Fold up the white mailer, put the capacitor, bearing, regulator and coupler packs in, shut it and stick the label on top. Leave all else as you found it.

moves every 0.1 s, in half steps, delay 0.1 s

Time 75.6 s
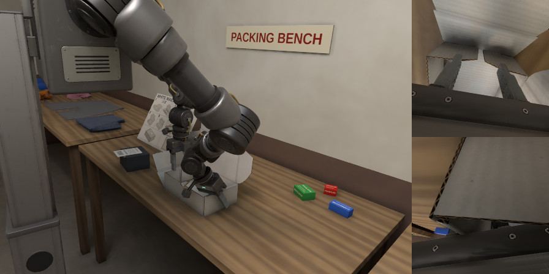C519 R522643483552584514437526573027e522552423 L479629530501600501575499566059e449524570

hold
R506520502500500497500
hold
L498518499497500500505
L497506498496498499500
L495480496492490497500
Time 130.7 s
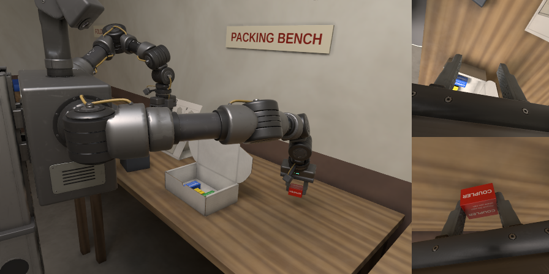C519 R589630492516593534409500542047e536548424 L457592555500600500562500578059e404503579

R442480460500484500500
R416474445500474500500
R397470430502468501500e519458378
R385468426500464503500
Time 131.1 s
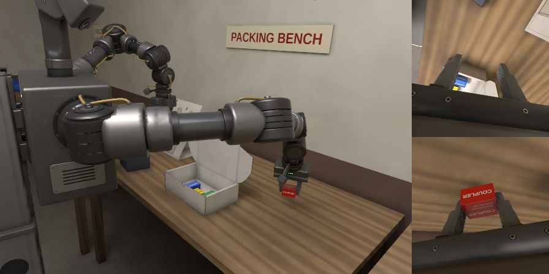C519 R576626483512593536404501529047e541540402 L457592555500600500562500578059e404503579

R380470432499464502500
R380472450499464502500
R383480478499464502500e497478462
R384486506499462502500e497480500
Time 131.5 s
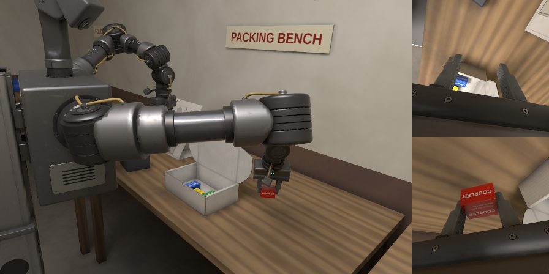C519 R552620471503593538400501505047e541535387 L457592555500600500562500578059e404503579

R385494540499462502500e499488540
R387498567499462502500e498492574
R390504587499464502500e495498598
R389504594499464502500e488498610
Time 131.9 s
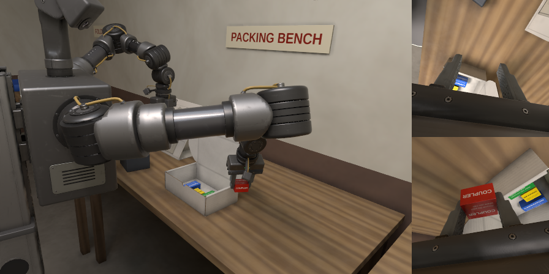C519 R532619478494593537402501482047e541533394 L457592555500600500562500578059e404503579

R391506595500464500500e479500618
R392504596502464501500
R392504596502466501500
R392506594500466500500
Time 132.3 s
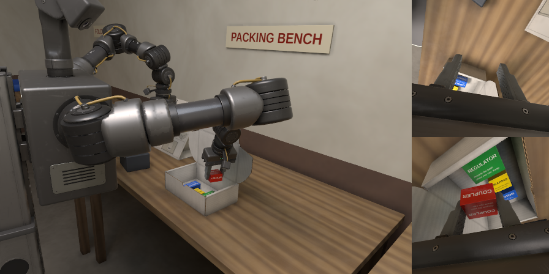C519 R509620497484593534409500458047e537533418 L457592555500600500562500578059e404503579

R400506587500468500500e448500609
R412504578500470500500
R437502555500480500500
R460500535503488500500
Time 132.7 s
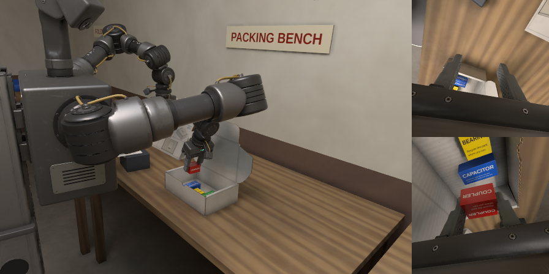C519 R489621515477593529421499438047e527534441 L457592555500600500562500578059e404503579

R482500517503494500500
hold
hold
hold
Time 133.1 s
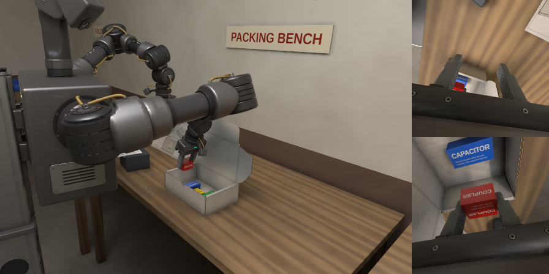C519 R484622520475593528425500434047e523535446 L457592555500600500562500578059e404503579

hold
R498508499
R496520499499498502500
R496540499
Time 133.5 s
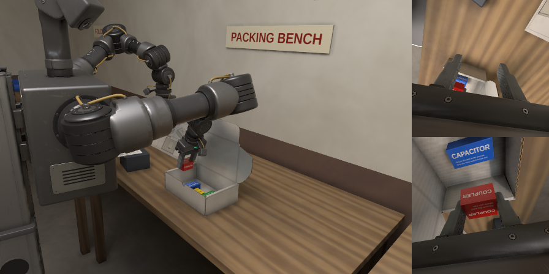C519 R483623520475593528425500434047e523536447 L457592555500600500562500578059e404503579

R497558500
R499574502
R500580500
R498564499e495540509
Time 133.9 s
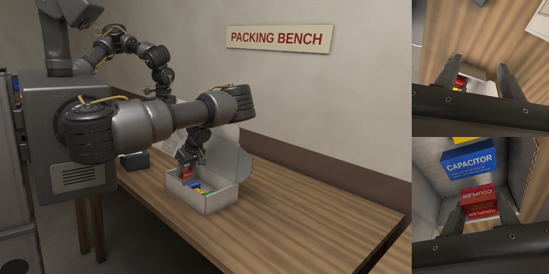C519 R483633520474593527426499433047e523544448 L457592555500600500562500578059e404503579

R500540497
R500520500
R500512500
hold
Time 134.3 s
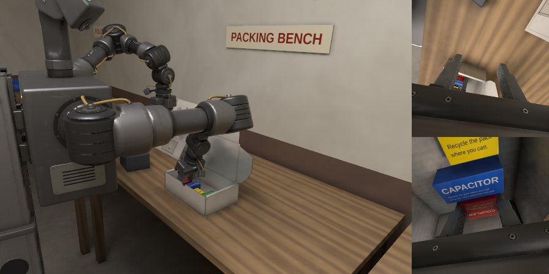C519 R483643520475593527426499433047e522550449 L457592555500600500562500578059e404503579

hold
hold
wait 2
R501500498500500500515 L500500500500500500460
L500500500500500500460
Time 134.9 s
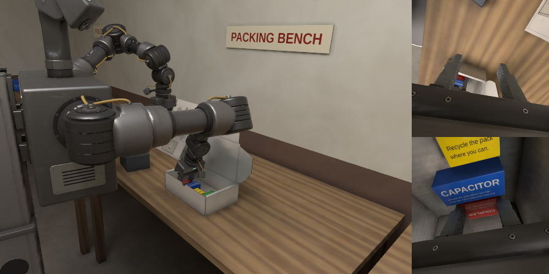C519 R483644520475593527426499433047e522551449 L457592555500600500562500578059e404503579

R500500500 L500500500500500500460
L500500500500500500460
hold
hold
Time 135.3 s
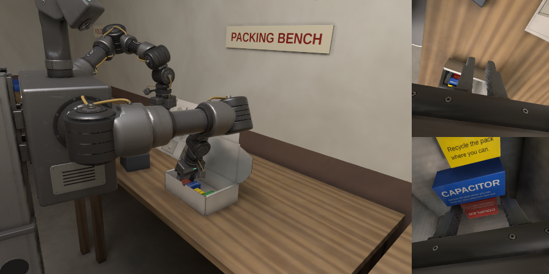C519 R483644520475593527426499433062e522551449 L457592555500600500562500578012e404503579

hold
hold
R500492500 L504506501
R500482500 L512518507500502500500
R500462500 L529540518498506499500
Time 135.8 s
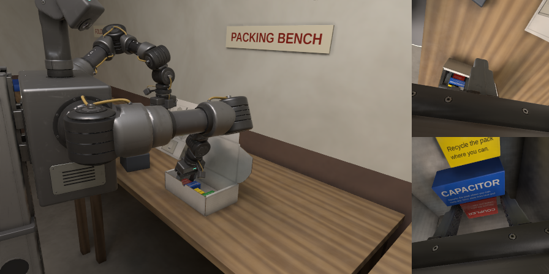C519 R483643520475593527426499433062e522550449 L458593555500600500562500578000e405504579

R501436498 L551568529497510498500
R504416498 L568592540496512495500
R506406495 L578606546496512495500e563568503
R526414477498500499500 L577608547496514495500
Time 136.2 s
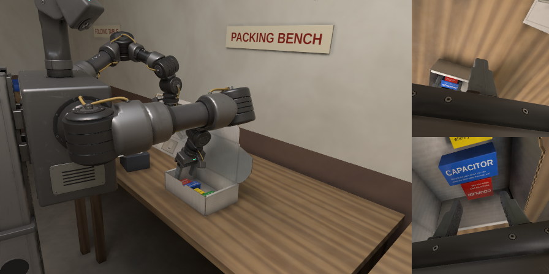C519 R483632520475593528426500433062e523543448 L467605561501600498567501574000e412512580

R559436447495500496500 L575602543496514495500e560586498
R588458422492500494500e536448424 L561584535496512495500e543580500
R604470408492500494500e537456417 L543556523
R608470404492498494500e534458410 L525530514501504496500
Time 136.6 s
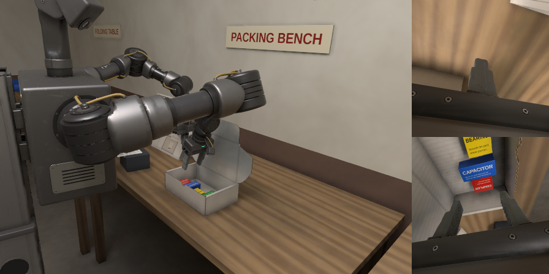C519 R496617508478594525425500433062e530528433 L482626570503600494574501568000e425530580

R610472401491500493500e529464411
R609472402492500491500e522464413
R606474405492500491500e515466418 L501498498500500500500
R608474406491500493500
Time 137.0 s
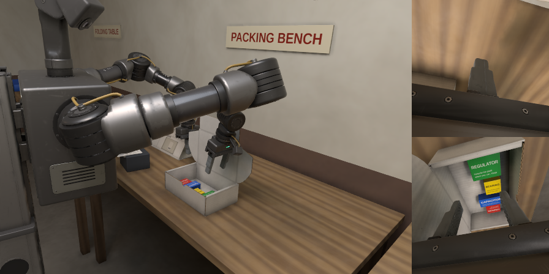C519 R519611488483597520426500433062e535521414 L484629571505600495574500567000e426531579

R608476409491500493500
R606488425491500493500
R599506450491500493500
R589532486491500493500
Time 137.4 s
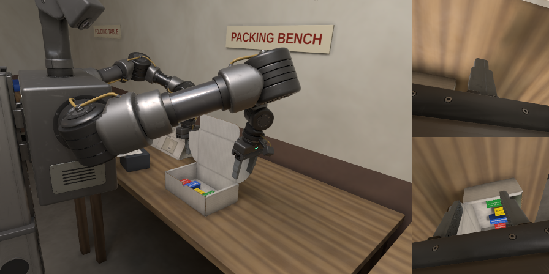C519 R538607473487598514426500433062e536518405 L484629571504600495574500567000e426531579

R578558523492500491500e495530572
R570576550492500491500e490548598
R562582563492500491500e485574610
R547572560493500492500e482578598
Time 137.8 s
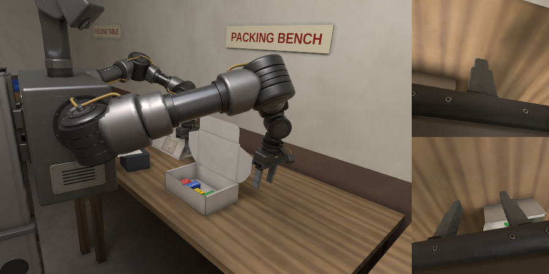C519 R555617475491599508426499433062e536524416 L484629571504600495574500567000e426531579

R530552543496500495500e482560572
R516528528498500496500e487538543
R506512512 L498498499
R499504504
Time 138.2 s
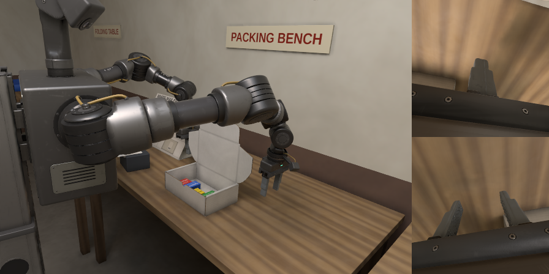C519 R562628484494600505426499433062e532536431 L484629571504600495574500567000e426531579

hold
hold
hold
R500494500e501492498 L500492500e499494502
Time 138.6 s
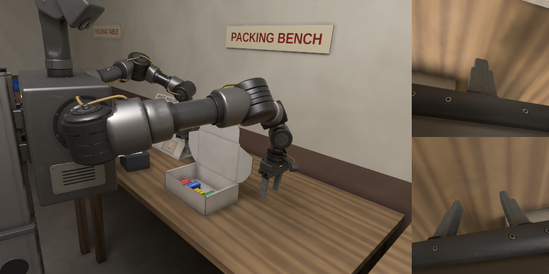C519 R562629484495600505426499433062e532537432 L484629571504600495574500567000e426532579

R500482500e501480498 L500480500e499482502
R500466500e500466500 L500466500e500466500
R498454499e500458500 L498456499e500456500
R498444499e500448497 L498444499e497448500
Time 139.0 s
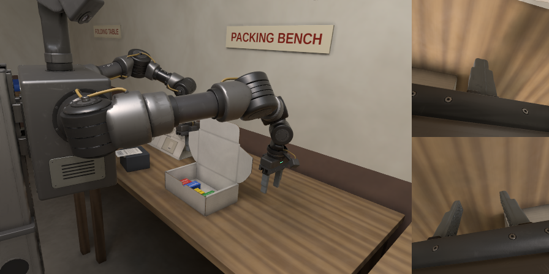C519 R562624484495600505426500433062e532533432 L484624571504600495574500567000e426528579

R500446500e500450497 L498446499e497450500
R500454500e500456500 L500454500e500456500
R500456500e500458500 L500458500e500458500
R500460500e500458500 L500460500e500460500
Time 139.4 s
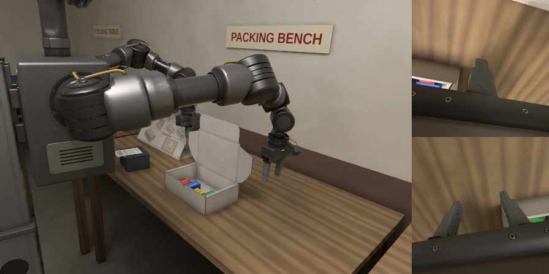C519 R562613484495600505426500433062e532523432 L484613571505600495574500567000e425518579

R500462500e500462500 L498462499e500462500
R500460500e500460500 L498460499e500460500
R500458500e500458500 L500458500e500460500
R500458500e500458500 L500458500e500458500
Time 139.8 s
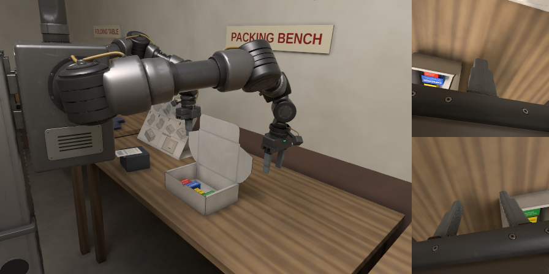C519 R562605484495600505426500433062e532515432 L484605571504600495574500567000e425510579

R498462499e500462500 L500462500e500460500
R500462500e500462500 L500462500e500460500
R500462500e500460500 L500462500e500462500
R500462500e500462500 L500462500e500462500
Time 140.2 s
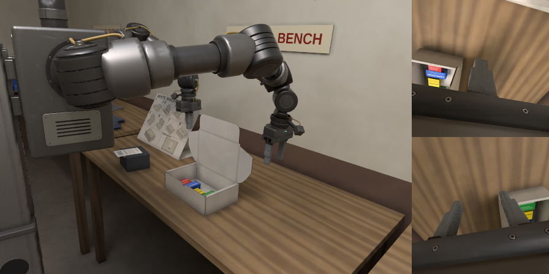C519 R562596484495600505426500433062e532505432 L484596571504600495574500567000e426499579

R500466500e500466500 L500466500e502466501
R500478500e502474501 L498478499e502472501
hold
L500500500
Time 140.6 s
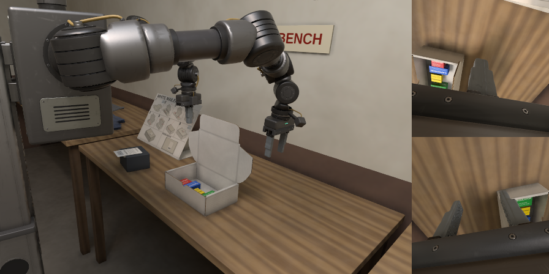C519 R562591484495600505426500433062e532499432 L484591571504600495574500567000e426494579

R500500500
hold
hold
R498510499 L498508499
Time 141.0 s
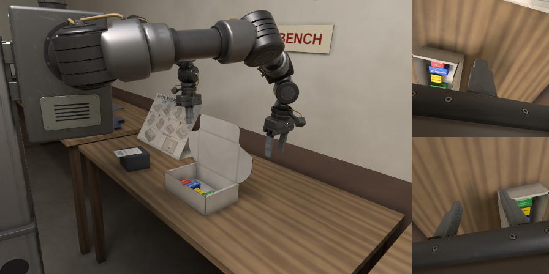C519 R562591484495600505426500433062e532499432 L484592571504600495574500567000e426494579

R498528499501500498500 L497526498
R498564499 L498562499
R500592500 L500592500
R502610501 L502608501
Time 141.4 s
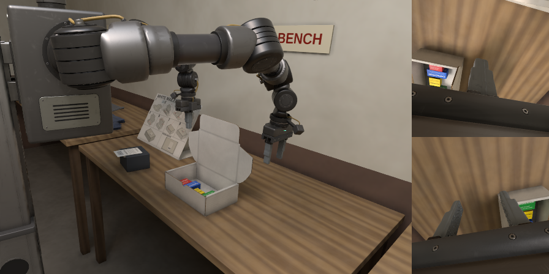C519 R562600484496600505426500433062e532504432 L484600571504600495574500567000e427498580

R500608500 L500606500
R498584499 L500582500501500498500e515554491
R498550499 L498550499e511530493
R498522499 L498522499
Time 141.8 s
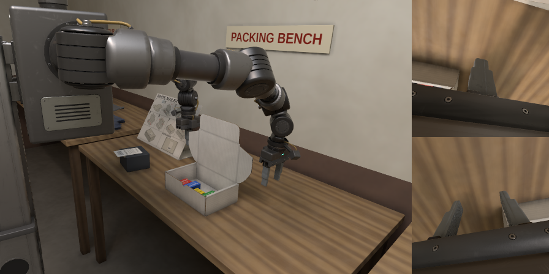C519 R562620484495600505426500433062e530521437 L484620571504600495575500567000e431513578

hold
R501500498
hold
hold
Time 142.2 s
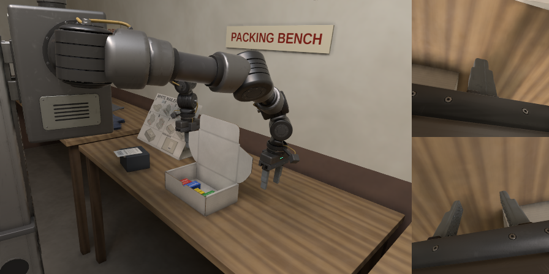C519 R562621484496600505426500433062e529522437 L484621571505600495574500567000e431514577

hold
hold
L498498499
R500498500
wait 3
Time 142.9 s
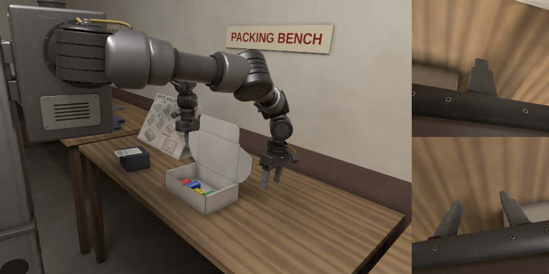C519 R562621484496600505426500433062e529522437 L484621571505600495574500567000e431514578

R495500504500500500460 L504498495
R491500508500500500460 L509500492
R484500518500500500460 L518500483
R480500522500502500460 L522502479
R479500524502502501460 L523500477
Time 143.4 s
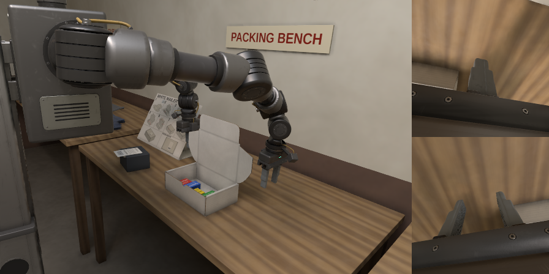C519 R560621486496600505426500433037e528522439 L486621569505600495574500567000e434514576

R482500519502500501470 L519500482
R485500513500500500500 L514500485
R487500510 L507500488
R486500505 L503500487
